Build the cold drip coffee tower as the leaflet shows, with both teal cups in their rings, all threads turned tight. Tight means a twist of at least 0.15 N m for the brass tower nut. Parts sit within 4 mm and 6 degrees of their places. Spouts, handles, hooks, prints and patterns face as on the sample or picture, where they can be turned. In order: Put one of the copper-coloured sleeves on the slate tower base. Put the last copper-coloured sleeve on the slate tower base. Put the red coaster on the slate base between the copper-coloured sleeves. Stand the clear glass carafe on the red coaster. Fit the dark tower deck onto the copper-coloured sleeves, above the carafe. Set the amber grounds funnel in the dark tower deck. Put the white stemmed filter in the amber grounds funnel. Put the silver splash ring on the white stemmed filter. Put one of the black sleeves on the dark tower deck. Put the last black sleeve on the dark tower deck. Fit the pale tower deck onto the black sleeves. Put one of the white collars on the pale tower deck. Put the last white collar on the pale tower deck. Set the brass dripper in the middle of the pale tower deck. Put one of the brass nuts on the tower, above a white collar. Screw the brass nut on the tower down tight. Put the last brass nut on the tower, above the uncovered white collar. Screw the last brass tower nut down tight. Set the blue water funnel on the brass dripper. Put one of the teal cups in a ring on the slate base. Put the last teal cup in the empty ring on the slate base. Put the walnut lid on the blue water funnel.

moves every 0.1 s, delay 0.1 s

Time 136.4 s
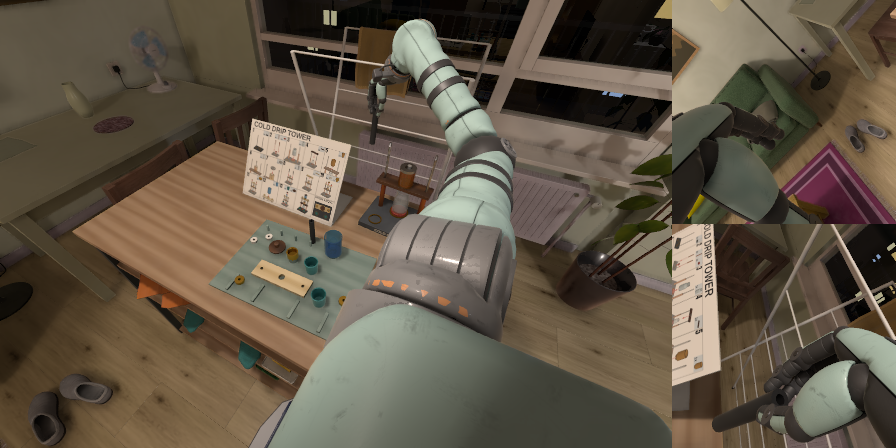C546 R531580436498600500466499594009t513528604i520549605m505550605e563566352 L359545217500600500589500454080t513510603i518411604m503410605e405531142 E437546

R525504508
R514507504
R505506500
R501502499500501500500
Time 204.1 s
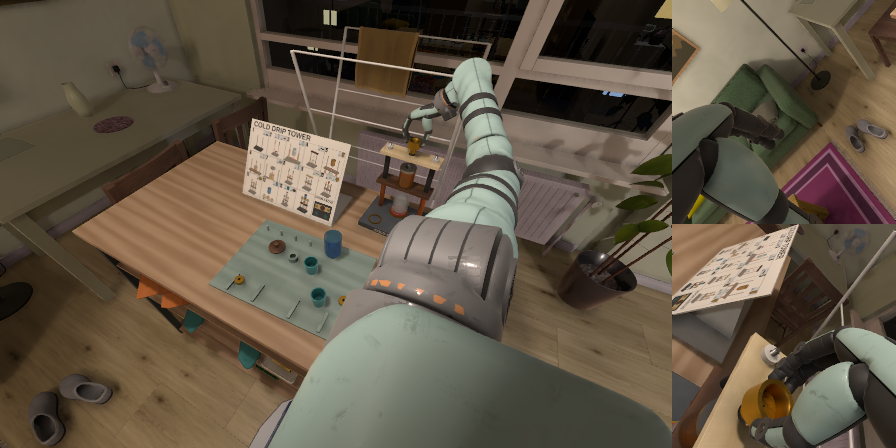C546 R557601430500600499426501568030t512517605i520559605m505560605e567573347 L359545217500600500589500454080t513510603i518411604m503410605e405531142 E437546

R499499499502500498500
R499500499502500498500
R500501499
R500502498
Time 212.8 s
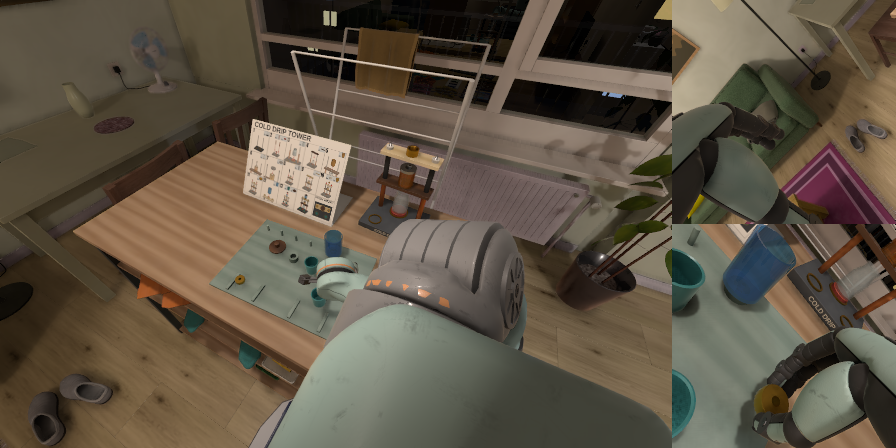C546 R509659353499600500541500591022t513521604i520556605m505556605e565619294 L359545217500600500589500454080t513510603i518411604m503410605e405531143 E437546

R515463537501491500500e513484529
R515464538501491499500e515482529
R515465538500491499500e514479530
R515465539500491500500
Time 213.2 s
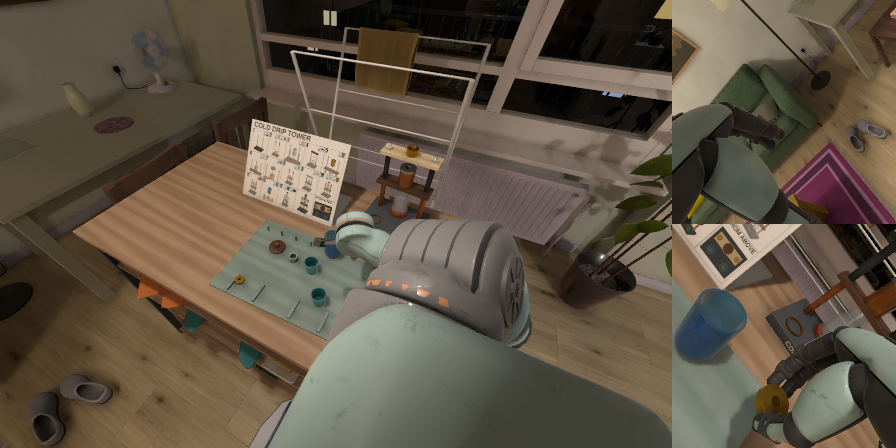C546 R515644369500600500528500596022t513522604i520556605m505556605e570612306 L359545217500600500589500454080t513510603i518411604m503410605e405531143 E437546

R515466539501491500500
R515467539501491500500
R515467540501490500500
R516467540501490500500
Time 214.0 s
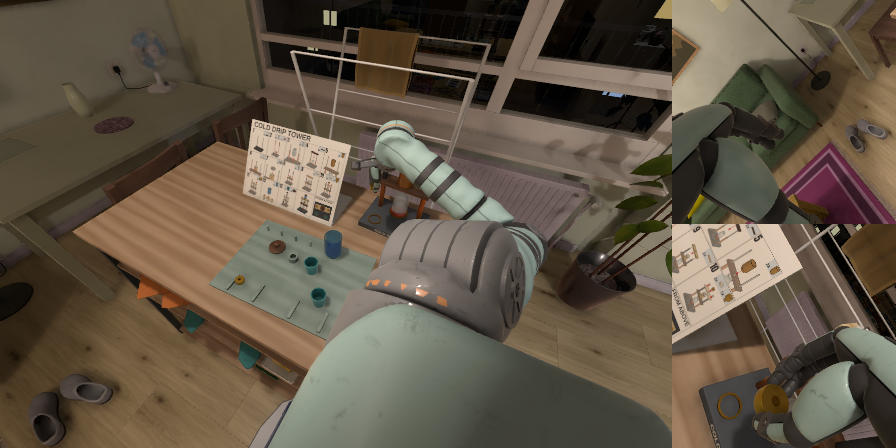C546 R529616404500600499500501600022t513522604i520556605m505556605e577592328 L359545217500600500589500454080t513510603i518411604m503410605e405531142 E437546

R516472542501490500500
R517473543501490500500
R518477544501490499500
R517483542501490499500
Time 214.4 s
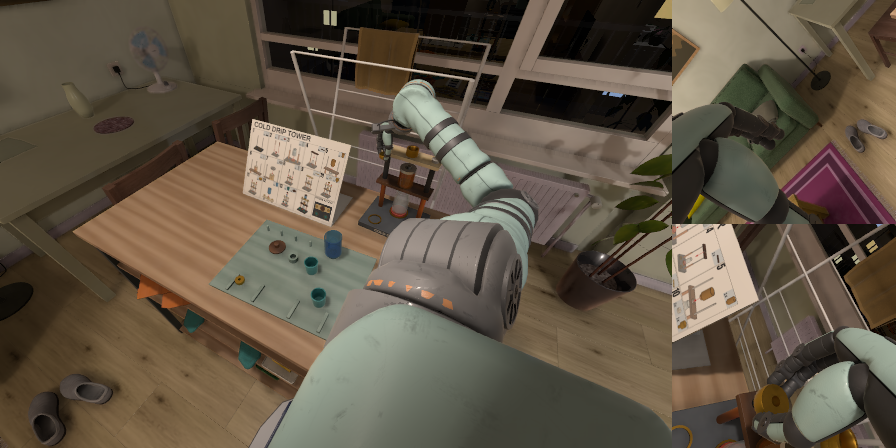C546 R536604423499600499484501599022t513522604i520556605m505556605e573582339 L359545217500600500589500454080t513510603i518411604m503410605e405531142 E437546

R514493534501492499500
R510503524501494499500
R506507512
R502506504501499499500
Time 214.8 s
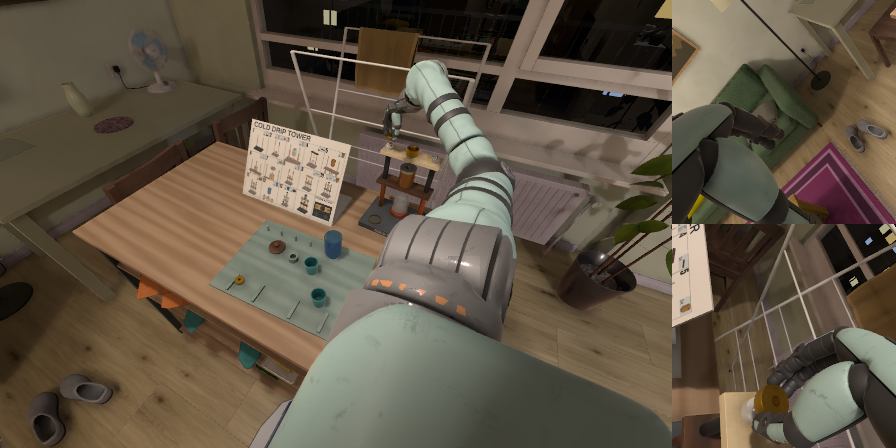C546 R541600438499600499472501596022t513522604i520556605m505556605e564576348 L359545217500600500589500454080t513510603i518411604m503410605e405531142 E437546

hold
R500500498
hold
hold
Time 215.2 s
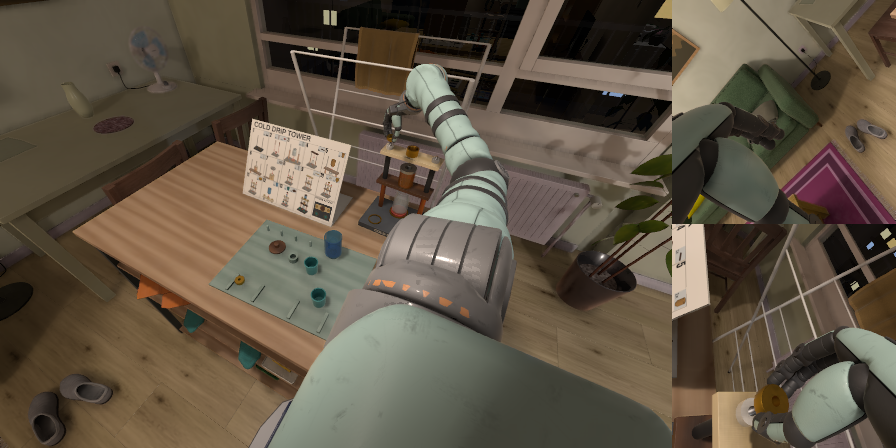C546 R542602440500600500470500595022t513522604i520556605m505556605e563576349 L359545217500600500589500454080t513510603i518411604m503410605e405531142 E437546

hold
hold
R500497497
hold
hold
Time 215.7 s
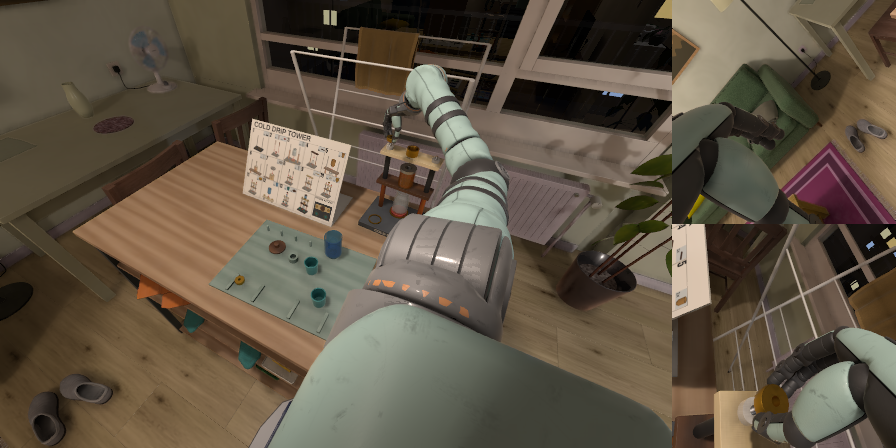C546 R542603440500600500470500596022t513522604i520556605m505556605e564576349 L359545217500600500589500454080t513510603i518411604m503410605e405531142 E437546

hold
Re495507500
Re489513502
R500498498e486516502
Re487513502
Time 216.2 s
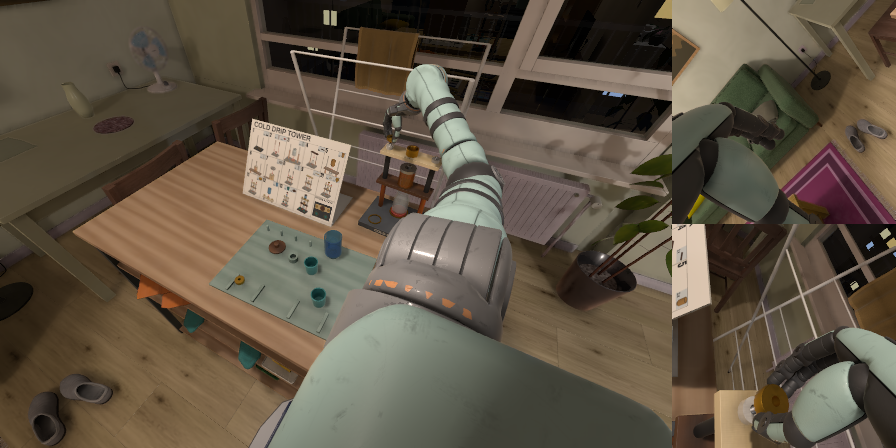C546 R542602440500600500470500596022t513522604i520556605m505556605e561579349 L359545217500600500589500454080t513510603i518411604m503410605e405531142 E437546

hold
hold
hold
R501498498
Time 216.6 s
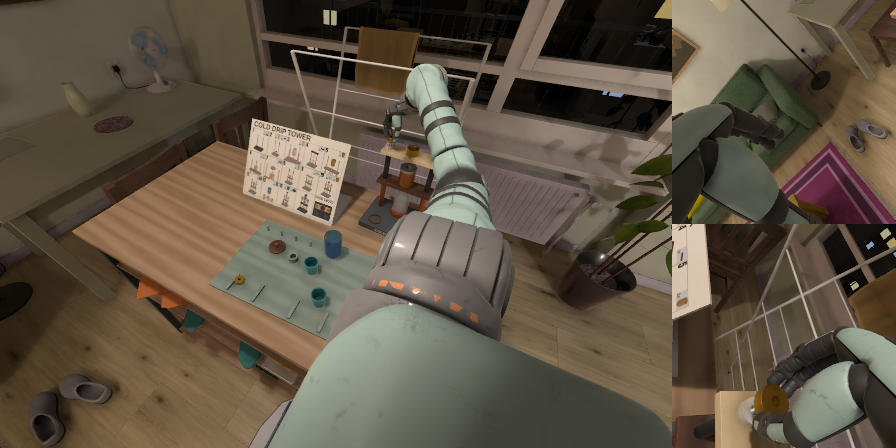C546 R542602440500600500470500596022t513522604i520556605m505556605e558582350 L359545217500600500589500454080t513510603i518411604m503410605e405531142 E437546

R501500498
R501502499
R501502499
R500502499
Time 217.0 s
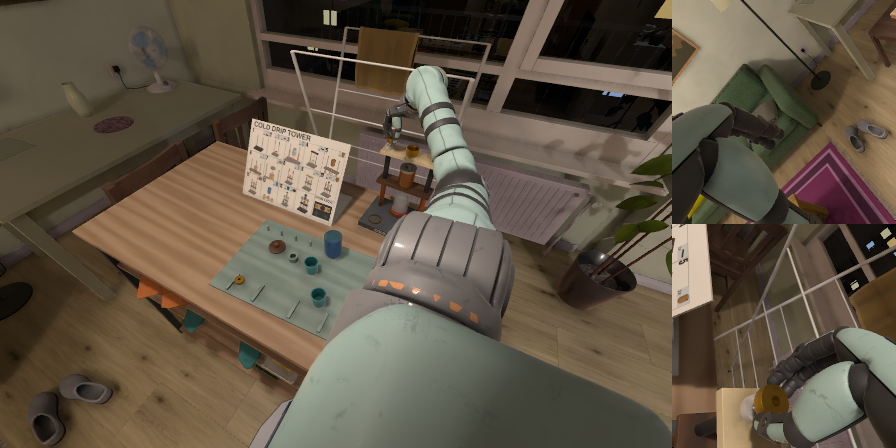C546 R543603440500600500470500595022t513522604i520556605m505556605e558582350 L359545217500600500589500454080t513510603i518411604m503410605e405531142 E437546

R500502498
R500502498
R501501498
R501499498
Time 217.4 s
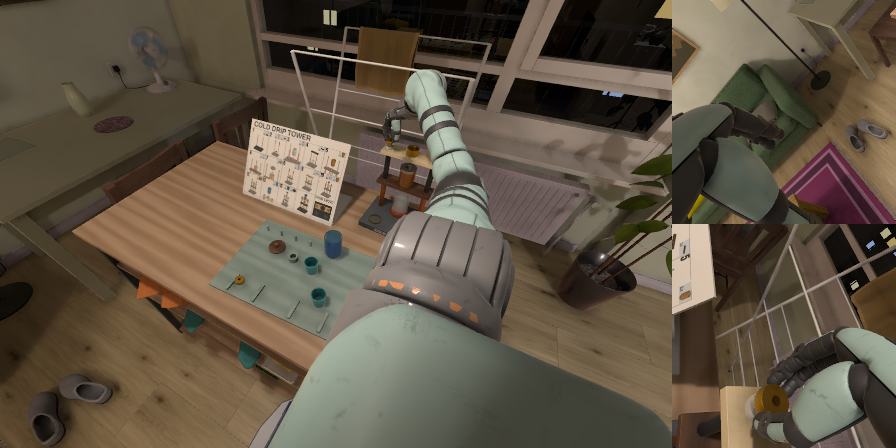C546 R543605440500600500470500596022t513522604i520556605m505557605e558583349 L359545217500600500589500454080t513510603i518411604m503410605e405531142 E437546

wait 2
Rt500507498m500496499
Rt500503500i500498500m500498500
Rt500499500i500501500m500501500
Rt500499500i500501500
R500498498t500498500i500502500m500502500
Rt500498500i500502500m500502500
Rt500496500i500505500m500504500
Rt500493500i500507500m500507500
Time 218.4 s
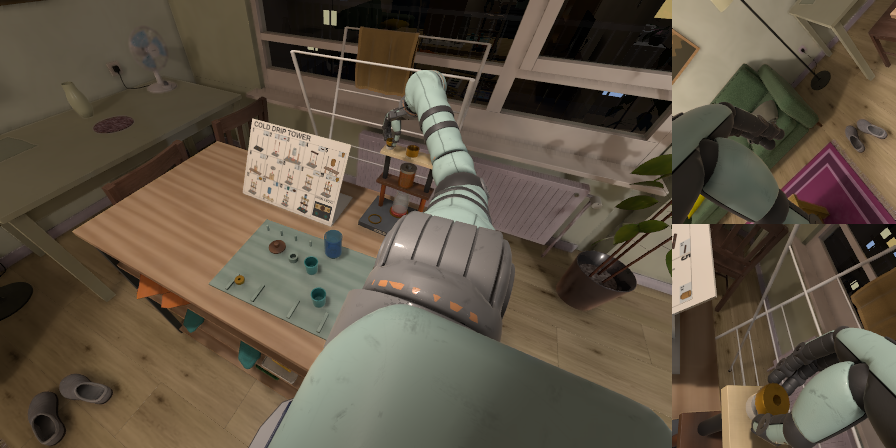C546 R542605440500600500470500596027t513520605i520559606m505560605e558584349 L359545217500600500589500454080t513510603i518411604m503410605e405531142 E437546

Rm500505500
hold
hold
hold
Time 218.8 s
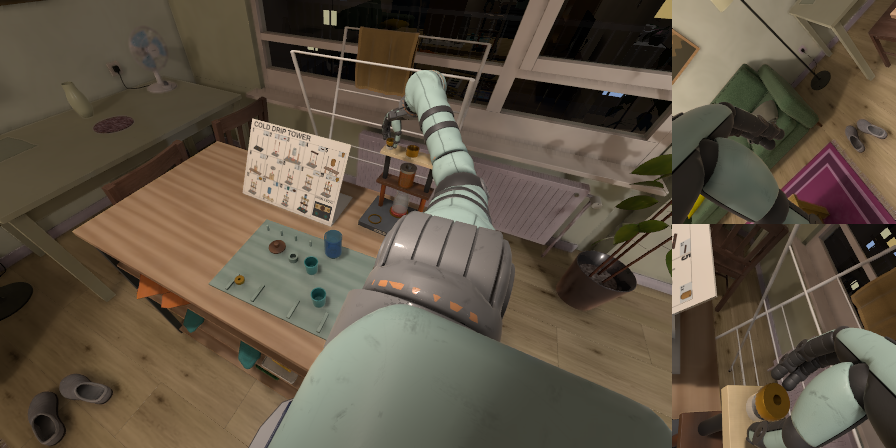C546 R542605440500600500470500596040t513513605i520566606m506566605e558584349 L359545217500600500589500454080t513510603i518411604m503410605e405531142 E437546

hold
R501498500
R500498501
hold
R500498501
R500498501
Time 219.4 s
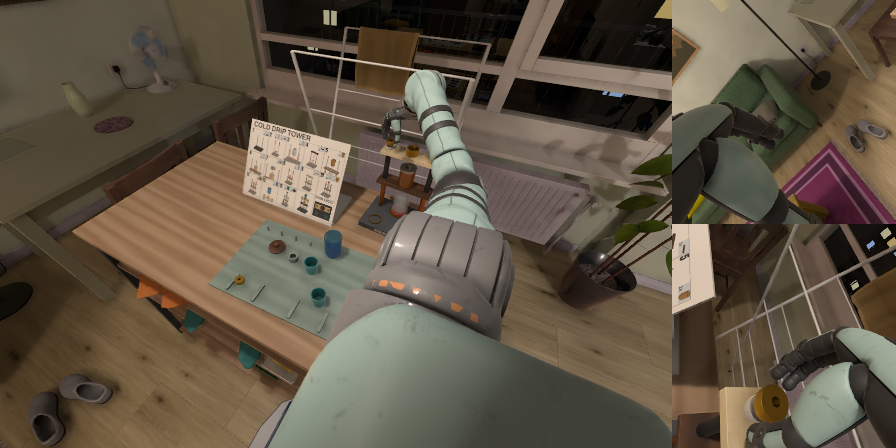C546 R542605440500600500470500596040t513513605i520566606m506566605e558583350 L359545217500600500589500454080t513510603i518411604m503410605e405531142 E437546

R500497501
R500497501
R499498501
R494499500
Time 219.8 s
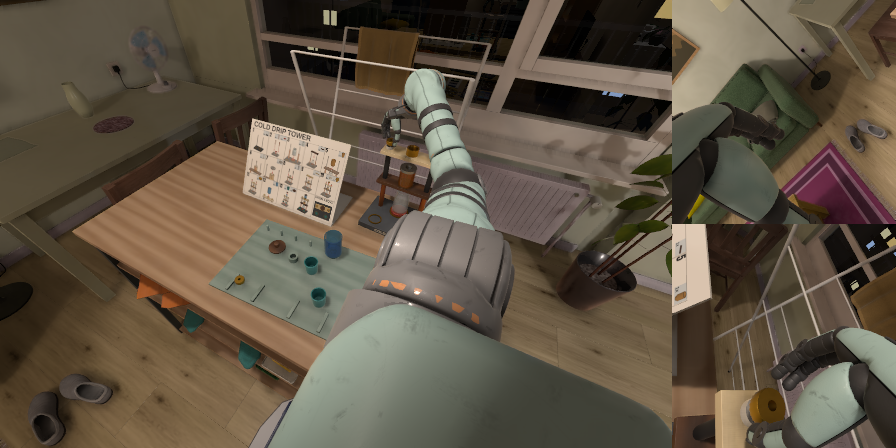C546 R542605441500600500470500596040t513513605i520566606m506566605e557582350 L359545217500600500589500454080t513510603i518411604m503410605e405531142 E437546

R488499500
R487498504
R489498508
R494498512t500502500
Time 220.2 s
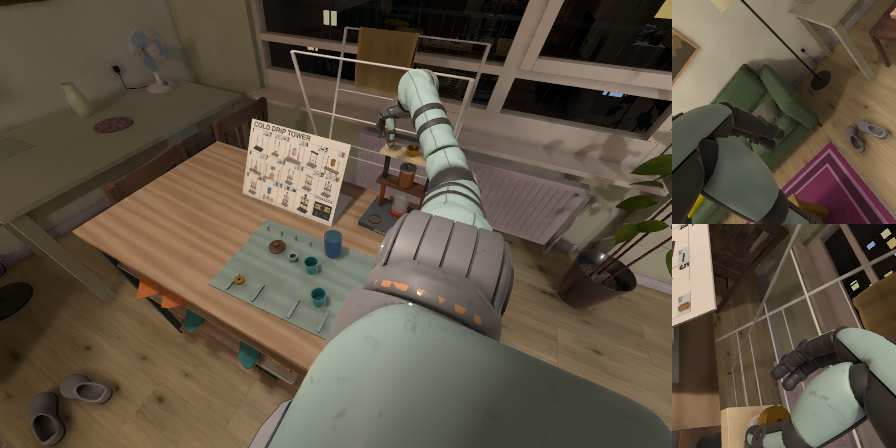C546 R539605442500600500470500596042t513512605i520566606m506566605e554582352 L359545217500600500589500454080t513510603i518411604m503410605e405531142 E437546

R499498515t500504500
R505498514t499505500
R511498511t497505500
R515499505
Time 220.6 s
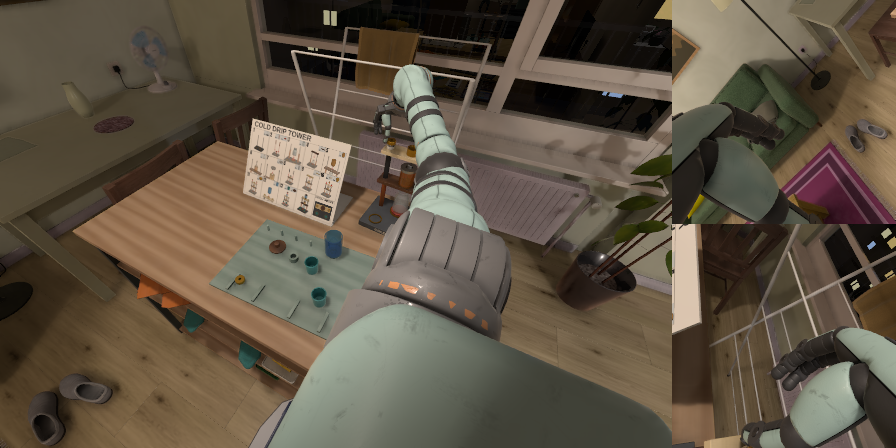C546 R537605449500600500470500596041t516512605i520566606m506566605e549577356 L359545217500600500589500454080t513510603i518411604m503410605e406531142 E437546

R517499500t496502499
R516498494t496500499
R514498488t496498500
R508499484t496494500
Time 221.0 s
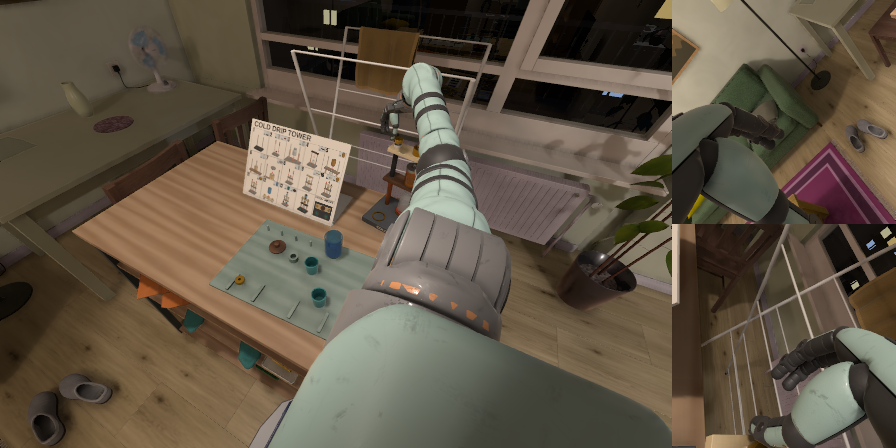C546 R543605449500600500470500596034t514519604i520566606m506566605e550574356 L359545216500600500589500454080t513510603i518411604m503410605e406531142 E437546

R502499482t496493501
R496498484t498494500
R491498487t501498500
R486499492t502499500
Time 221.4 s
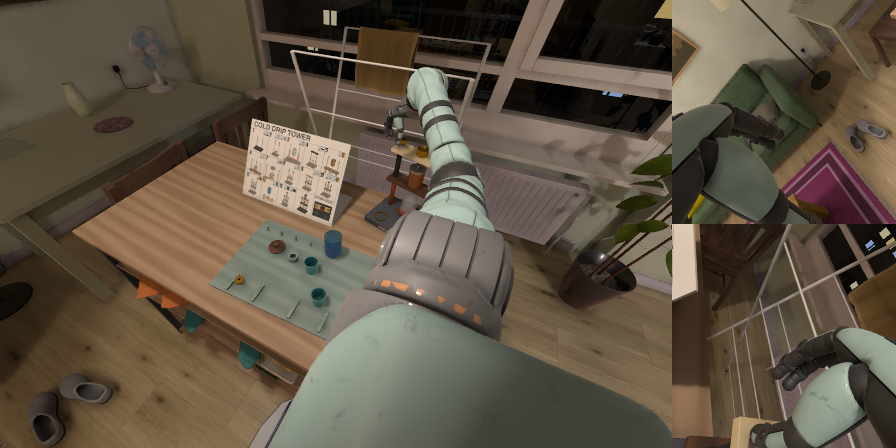C546 R544605444500600500470500596040t510513604i520566606m506566605e556580352 L359545217500600500589500454080t513510603i518411604m503410605e405531142 E437546

R484498498
R486498504t501500500
R489498509
R494498512
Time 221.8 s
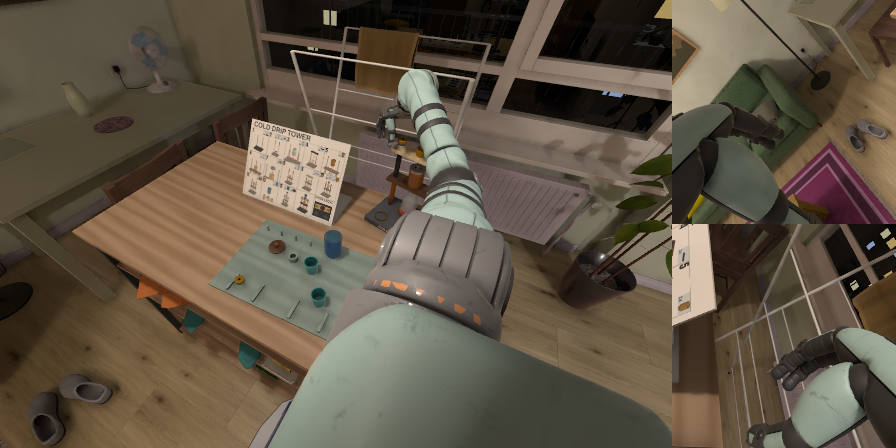C546 R539605442500600500470500596041t512512604i520566606m506566605e555582352 L359545217500600500589500454080t513510603i518411604m503410605e405531142 E437546

R499498513
R505498512
R511497510
R514497505
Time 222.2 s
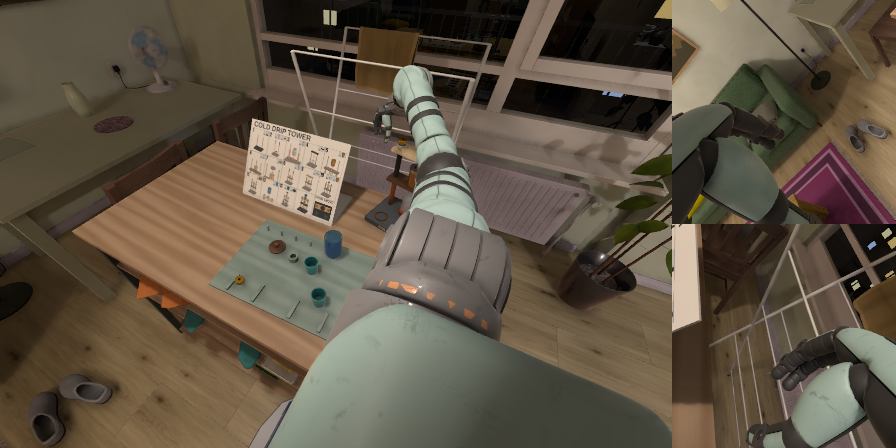C546 R537606449500600500470500595041t512513604i520566606m506566605e549577356 L359545217500600500589500454080t513510603i518411604m503410605e405531142 E437546

R515497499
R515498493
R513498489
R507498485
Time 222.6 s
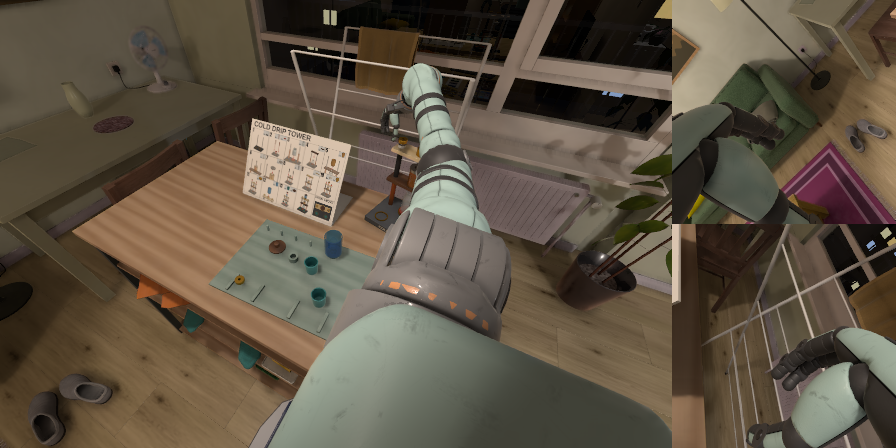C546 R543606449500600500470500595041t512513604i520566606m506566605e550574356 L359545217500600500589500454080t513510603i518411604m503410605e405531142 E437546

R501498483
R496498484
R491498487
R492498492
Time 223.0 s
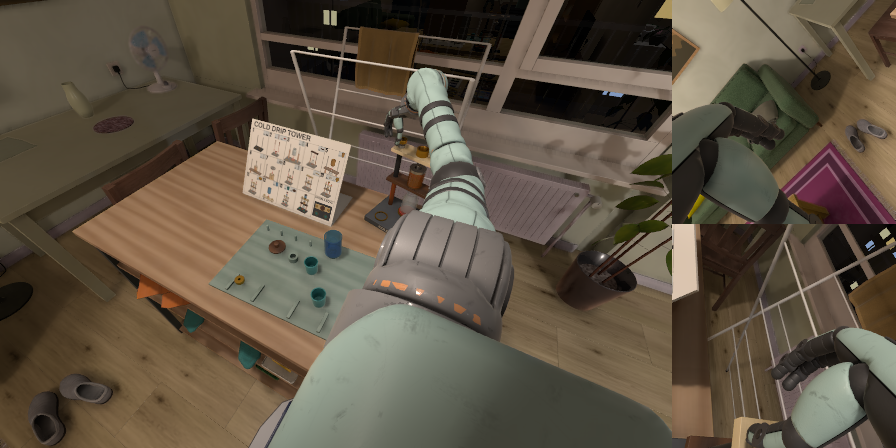C546 R544606443500600500470500596041t513513604i520566606m506566605e556580351 L359545217500600500589500454080t513510603i518411604m503410605e405531142 E437546

hold
hold
hold
R520497498t500502500i500497499m500498499
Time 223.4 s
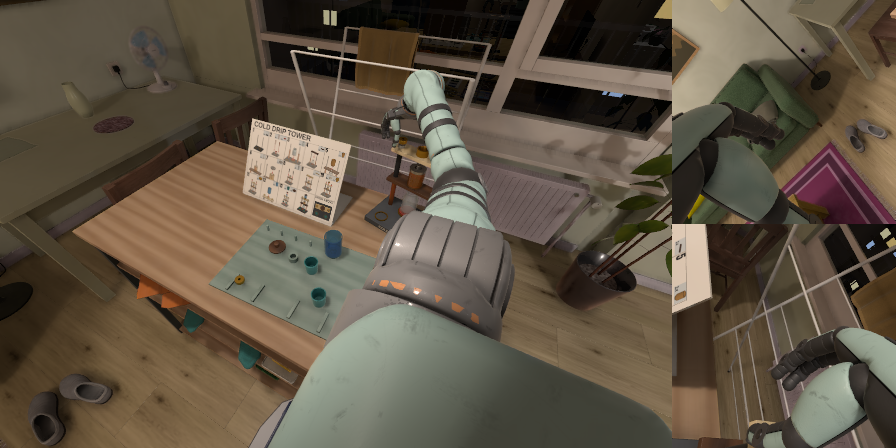C546 R542606442500600500470500596041t513513604i520566606m506566605e557582350 L359545217500600500589500454080t513510603i518411604m503410605e405531142 E437546

R536496498t500501500i500498499m500499499
R527497498t501510499i499495499m500495499
Rt500502500i500498500m500499500
Rt500505499i500498500m500498500
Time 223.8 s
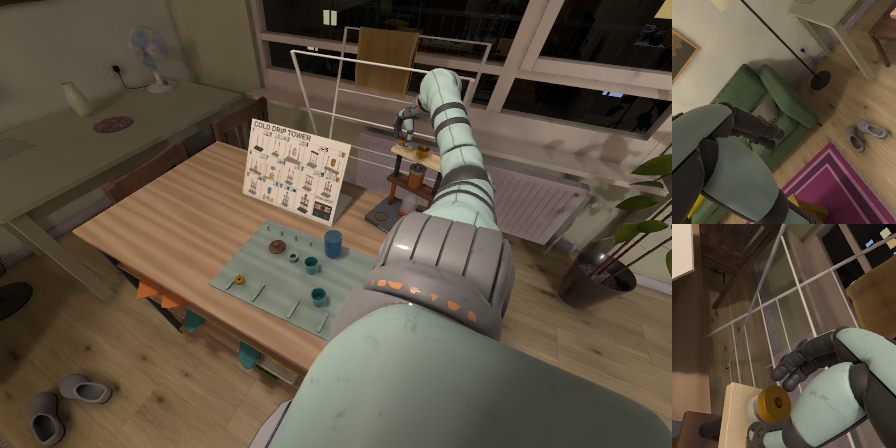C546 R552605441500600500470500595035t513516604i520563605m505564605e560580350 L359545217500600500589500454080t513510603i518411604m503410605e405531142 E437546

Rt501514497i500493499m500493499
Rt500503501i500497501m500496501
Rt499497501i500499501m500497501
Rt500502500i500499500m500499500
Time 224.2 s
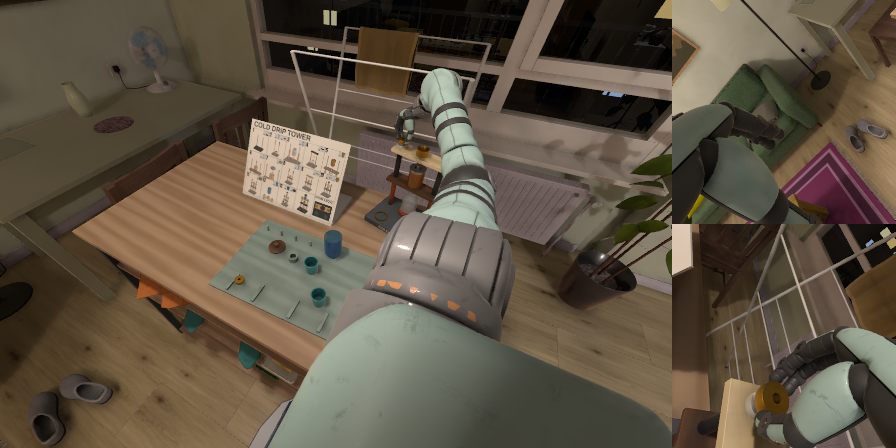C546 R552605441500600500470500596024t513523604i520559605m505559605e560580350 L359545217500600500589500454080t513510603i518411604m503410605e405531142 E437546

Rt501516495i499492497m500493497
Rt503528490i498486496m499488495
R500498498500502500500t503529488i498486496m499487495
R500497499500510500500t504529487i498485495m499486494
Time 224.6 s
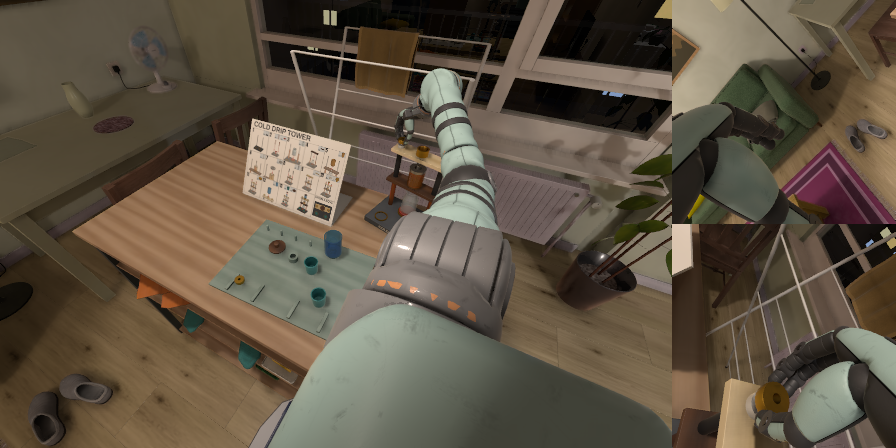C546 R552605441500600500471500596020t513524604i520557605m505557604e560580350 L359545217500600500589500454080t513510603i518411604m503410605e405531142 E437546

R500498499500519500500i498484495m500485494
R500498499501523500500t503529487e499508497
R501498499501524500500
R500499499500524500500
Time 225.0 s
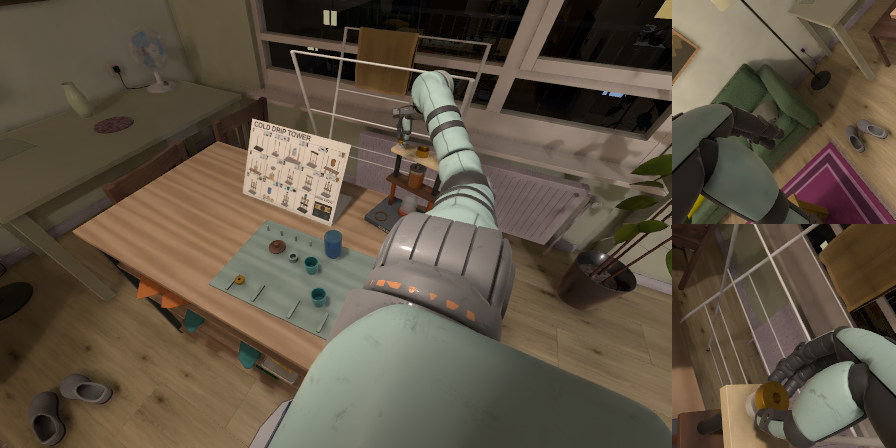C546 R552606441500600500499500600020t513525604i520557605m505557604e560582349 L359545217500600500589500454080t513510603i518411604m503410605e405531142 E437546

R500499499500524500500
R501499499500524500500
R501499499500524500500
R501499499500524501500
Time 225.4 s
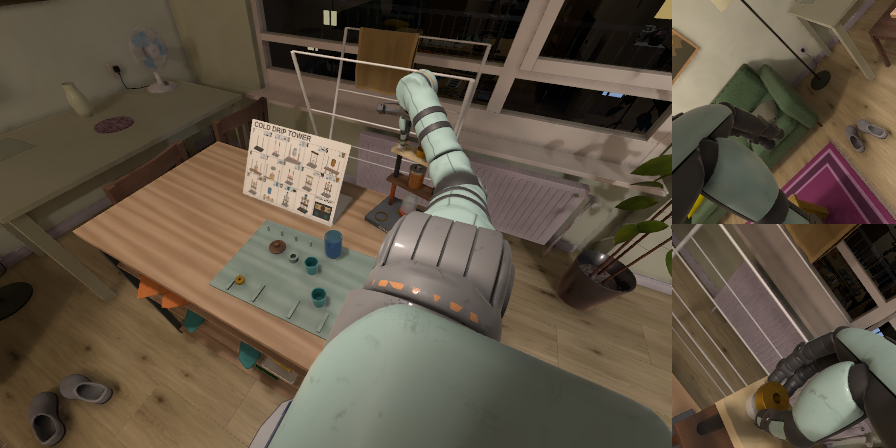C546 R552606442501600500535500594020t513525604i520557605m505557604e558584350 L359545217500600500589500454080t513510603i518411604m503410605e405531142 E437546

R501499499500524501500
R502499499500524500500
R502499499500524500500
R501498499500524500500
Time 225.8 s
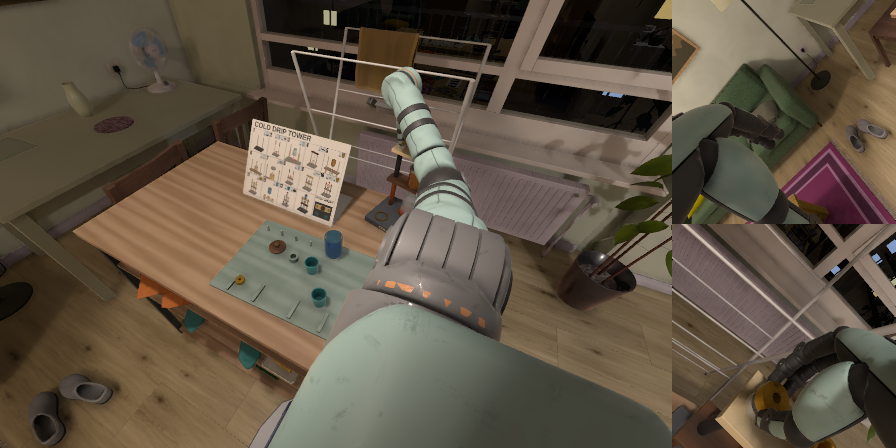C546 R552606442500600500566500575020t513525604i520557605m505556604e551583353 L359545217500600500589500454080t513510603i518411604m503410605e405531142 E437546

R502498499500524500500
R502499499500523500500
R501498498500523500500t502523491i498488496m499489496
R501498498500518500500t501508498i499496499m500496499
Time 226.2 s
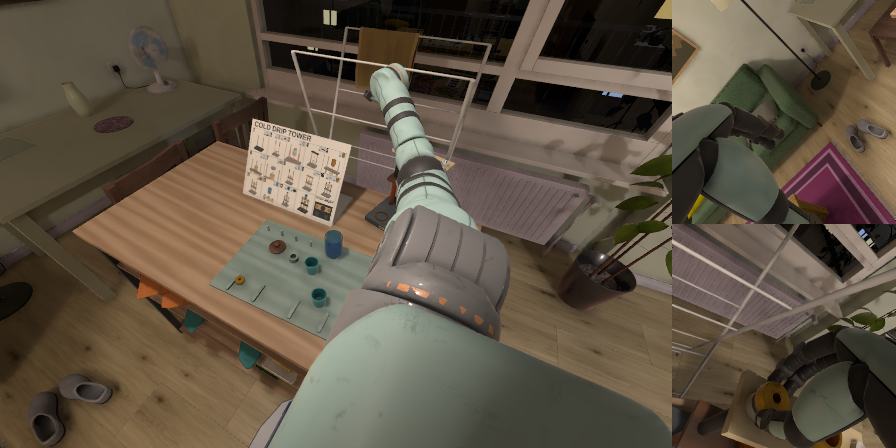C546 R552606441500600500588500547020t513525604i520557605m505556604e542580357 L359545216500600500589500454080t513510603i518411604m503410605e406531142 E437546

R501498498500511500500t500499500i500501500m500501500
R501498497500505500500t500499500
Rt500499500i500502500m500502500
R501499498t500499500i500502500m500502500
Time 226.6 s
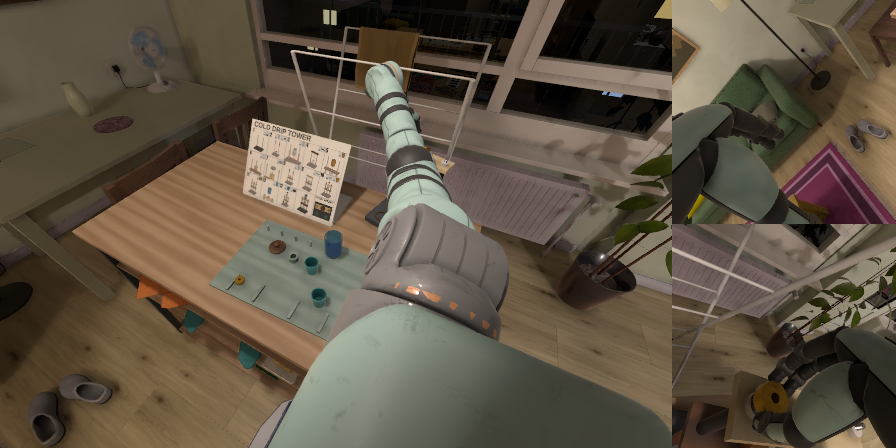C546 R552606441500600500594500533024t513522604i520559605m505558605e536576360 L359545216500600500589500454080t513510603i518411604m503410605e406531142 E437546

Rt499497500i500503500m500503500
Ri500502500m500501500
Ri500499500
Rt500498500i500499500
Rm500501500
R501498499501494500500
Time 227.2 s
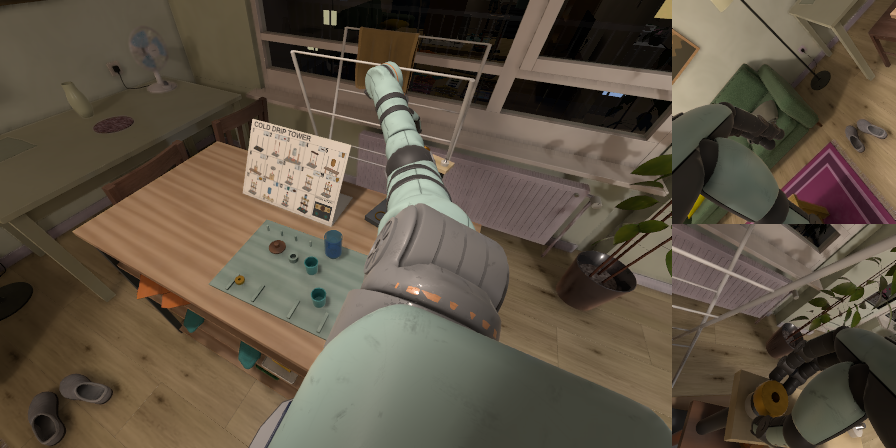C546 R552606441500600500594500533029t513519604i520561605m505560605e536576360 L359545217500600500589500454080t513510603i518411604m503410605e405531142 E437546

R501497499501483500500
R501497499500475500500
R501497498500473500500e528510488
R501498498500473500500
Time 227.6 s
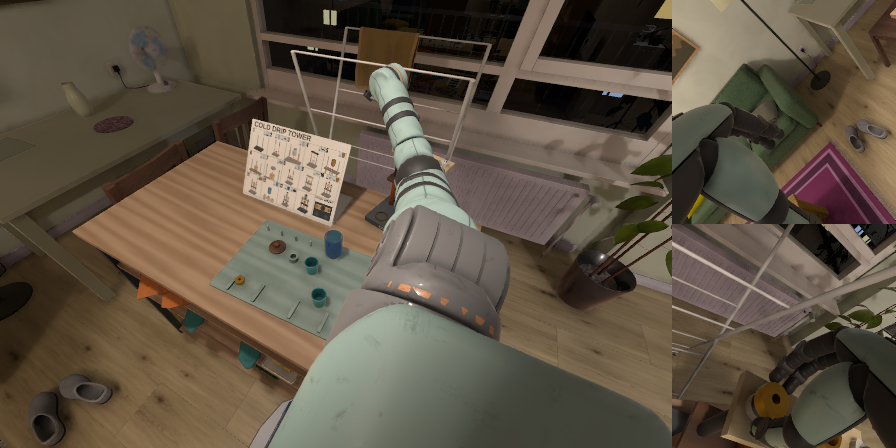C546 R552605442501600500585500553031t513518604i520561605m505561605e542581357 L359545217500600500589500454080t513510603i518411604m503410605e406531142 E437546

R501498499500472500500
R500498499500479501500
R500497499500490501500
hold
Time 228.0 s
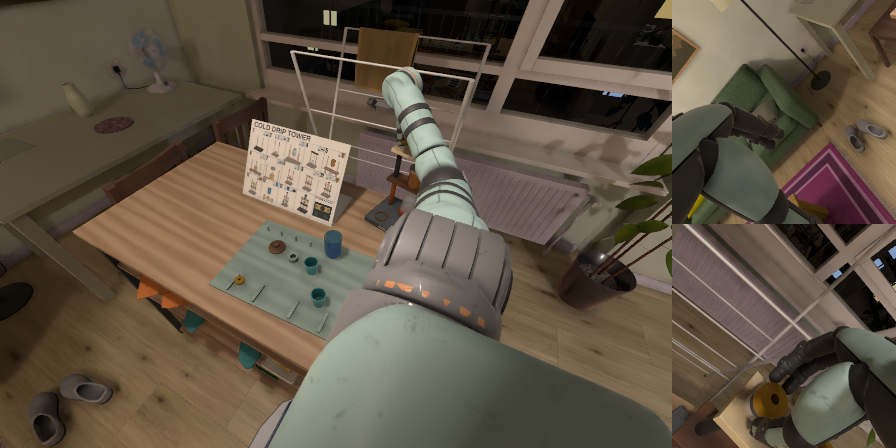C546 R552606442501600500561499579031t513518604i520561605m505561605e552583353 L359545217500600500589500454080t513510603i518411604m503410605e405531142 E437546

hold
Rt500504500i500496500m500496500
hold
Rt500504500i500495500m500496500
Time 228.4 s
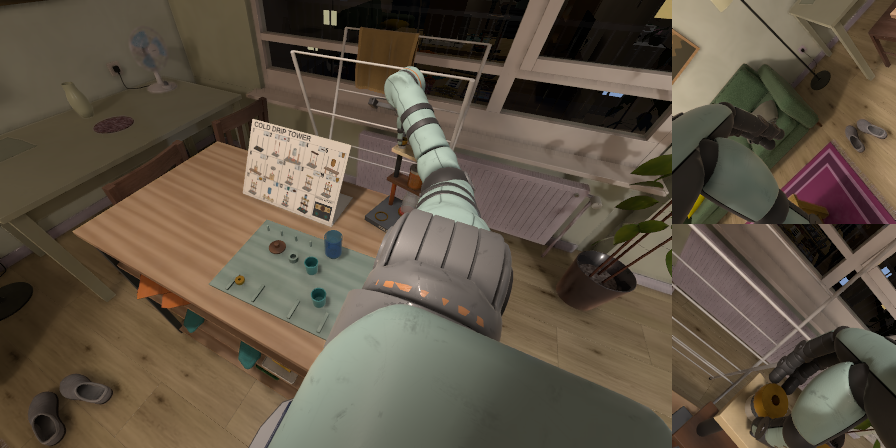C546 R552605442500600500557500582029t513519604i520560605m505560605e553583352 L359545217500600500589500454080t513510603i518411604m503410605e405531142 E437546

Rt500504500i500495500m500496500
Rt500505499i499498499m500498499
Rt502519494i498491497m500492497
Rt503531487i497485495m499486494
Rt504534484i498483494m499484493
R501498499500505500500t504534484i498482494m500483493
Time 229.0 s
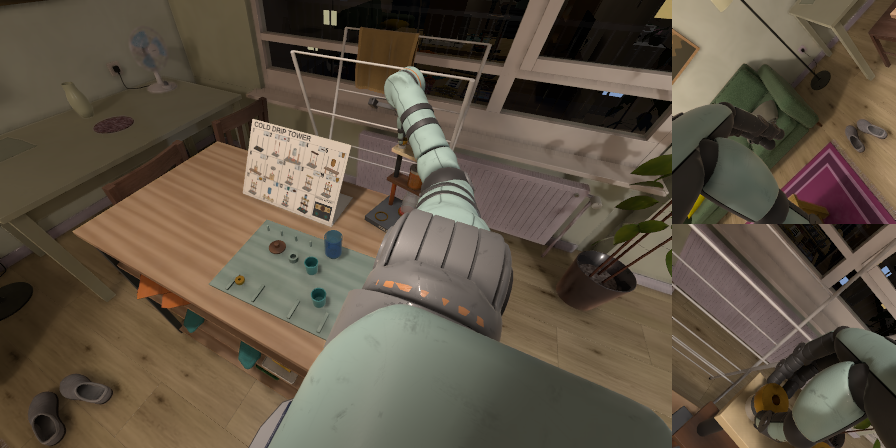C546 R552605442500600500557500582020t513524604i520556605m504556605e553583352 L359545217500600500589500454080t513510603i518411604m503410605e405531142 E437546

R501498499500513500500
R501498499500519500500
R500499499500520500500
R500499499500520500500
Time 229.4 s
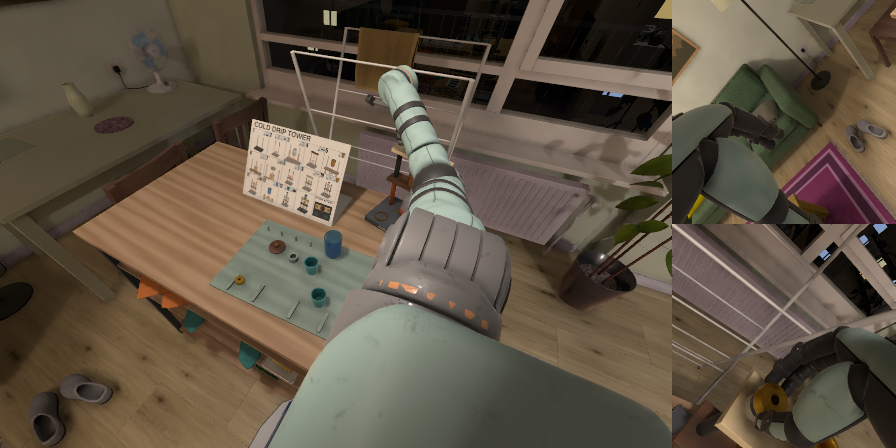C546 R552605442500600500573500568019t511524604i522554605m507556605e548582354 L359545217500600500589500454080t513510603i518411604m503410605e405531142 E437546

R501499498500521500500
R501499498500521500500t508534484m498482492
R501499498500520500500
R501499498500517500500t504519494i497492497m498491496
